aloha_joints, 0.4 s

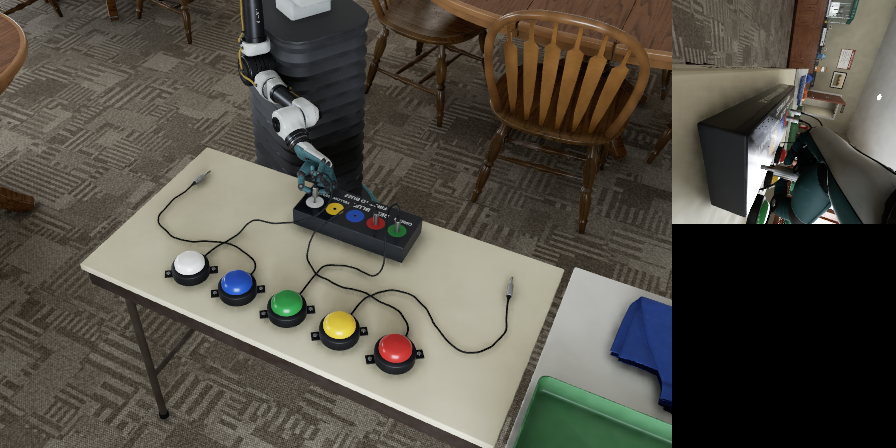R joints 2 5 97 2 -30 -65, 543 -300 87, 64 -56 -53, 68 73 5, 10, tips 17 29 107, 18 65 108, 6 44 72, -10 40 64, -22 40 56. Torso joints 387. Base. Camera 1786 -992 1315, -62 38 -68, 52 85 0
[0.029, 0.082, 1.684, 0.040, -0.531, -1.133, 0.11, 0.017, 0.029, 0.107, 0.018, 0.065, 0.108, 0.006, 0.044, 0.072, -0.010, 0.040, 0.064, -0.022, 0.040, 0.056, 0.387, 0.000, 0.000, 0.000]

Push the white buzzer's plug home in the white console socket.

[0.029, 0.086, 1.707, 0.042, -0.553, -1.130, 0.11, 0.017, 0.029, 0.106, 0.017, 0.064, 0.108, 0.006, 0.044, 0.073, -0.010, 0.040, 0.066, -0.021, 0.040, 0.058, 0.387, 0.000, 0.000, 0.000]
